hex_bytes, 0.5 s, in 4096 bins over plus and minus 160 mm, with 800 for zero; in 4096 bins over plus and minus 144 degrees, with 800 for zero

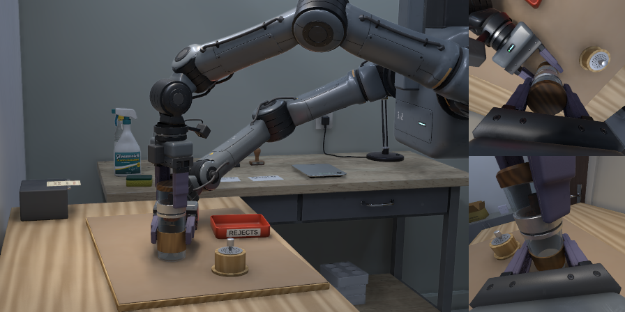R -125 432 1396, -2 18 -98, -100 -1 2, 60. L -125 354 1401, 0 100 0, 57 0 -82, 60. Base. Camera 1544, 0 19 98, 100 -1 0

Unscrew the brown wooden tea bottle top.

8008008008008008007708008008008007FE58D779800800800
